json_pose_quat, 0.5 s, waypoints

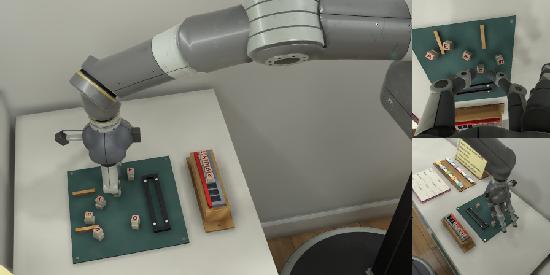R 666 -231 57, -1 -3 -100, -29 -96 3, 21, tips 0 -23 176, 30 124 157, 0 21 178, -30 124 157. Camera 749 579 1001, -24 -65 -72, -94 33 1
{"arm": {"position": [0.666, -0.231, 0.057], "rotation": [0.017, 0.989, -0.145, -0.001], "gripper": 0.021, "thumb": [0.000, -0.023, 0.176], "index": [0.030, 0.124, 0.157], "middle": [0.000, 0.021, 0.178], "ring": [-0.030, 0.124, 0.157]}}

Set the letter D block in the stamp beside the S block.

{"arm": {"position": [0.666, -0.231, 0.038], "gripper": 0.020}}
